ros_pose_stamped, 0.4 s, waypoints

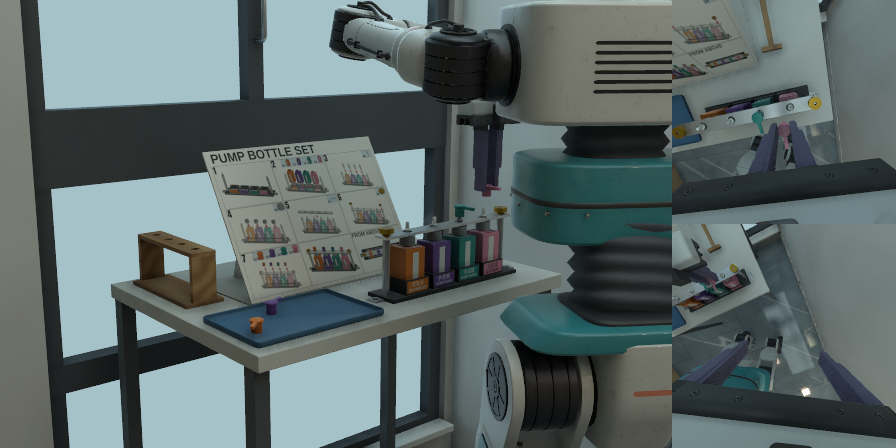R 315 -199 421, 0 0 -100, 0 -100 0, 128. L 450 67 192, -1 1 -100, 47 -88 -1, 22. Base. Camera -1168 563 465, 97 -12 -21, -12 -99 0
right_pose: {position: {x: 0.3154, y: -0.1990, z: 0.4208}, orientation: {x: 1.000, y: 0.000, z: 0.000, w: 0.000}}
right_gripper: {position: 0.1280}
left_pose: {position: {x: 0.4498, y: 0.0668, z: 0.1920}, orientation: {x: -0.971, y: -0.241, z: 0.003, w: 0.005}}
left_gripper: {position: 0.0215}
base: {forward: 0.0000, left: 0.0000, turn_left: 0.000}

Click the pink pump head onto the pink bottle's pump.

right_pose: {position: {x: 0.3153, y: -0.1985, z: 0.4207}, orientation: {x: 1.000, y: 0.000, z: 0.000, w: 0.000}}
left_pose: {position: {x: 0.4600, y: 0.0509, z: 0.1825}, orientation: {x: -0.962, y: -0.274, z: 0.000, w: 0.000}}
left_gripper: {position: 0.0000}
